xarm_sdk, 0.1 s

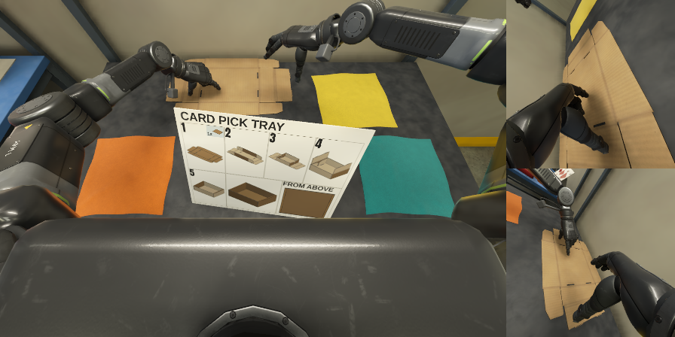R 562 -90 183, 15 21 -97, 56 79 26, 96, tips 15 -12 123, 21 106 124, 4 106 125, -13 107 122, -28 104 102. L 632 195 22, 29 8 -95, -26 97 0, 71, tips 16 12 123, 15 -105 124, 6 -44 75, -10 -40 66, -22 -39 60. Base. Head 0 66. Camera 61 0 574, 39 0 -92, 0 -100 0
right.set_servo_cartesian([562.1, -89.9, 183.3, 164.9, -0.2, 144.8])
right.set_gripper_position(850)
right.move_thumb(15.0, -12.1, 123.1)
right.move_index(21.1, 105.7, 124.2)
right.move_middle(3.9, 106.4, 125.3)
right.move_ring(-12.6, 106.7, 121.6)
right.move_little(-28.2, 104.4, 102.2)
left.set_servo_cartesian([632.5, 194.8, 21.5, 179.7, 17.8, -164.9])
left.set_gripper_position(632)
left.move_thumb(15.6, 11.9, 123.1)
left.move_index(15.5, -105.4, 123.6)
left.move_middle(6.0, -43.6, 74.7)
left.move_ring(-9.9, -40.3, 66.3)
left.move_little(-21.7, -39.2, 60.0)
base.move(0.0, 0.0, 0.0)
head.move(0.0, 66.0)

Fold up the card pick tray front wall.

right.set_servo_cartesian([562.1, -89.7, 183.2, 164.9, -0.1, 144.8])
right.move_thumb(14.9, -12.0, 123.1)
right.move_index(21.1, 105.6, 124.3)
right.move_middle(3.9, 106.3, 125.3)
right.move_little(-28.2, 104.3, 102.2)
left.set_servo_cartesian([632.5, 193.9, 16.2, 179.8, 17.8, -164.9])
left.set_gripper_position(631)
left.move_thumb(15.4, 11.9, 123.2)
left.move_index(15.5, -105.8, 124.3)
left.move_middle(6.1, -43.6, 74.9)
left.move_ring(-10.0, -40.9, 65.9)
left.move_little(-21.4, -39.3, 60.2)
base.move(0.0, 0.1, 0.0)
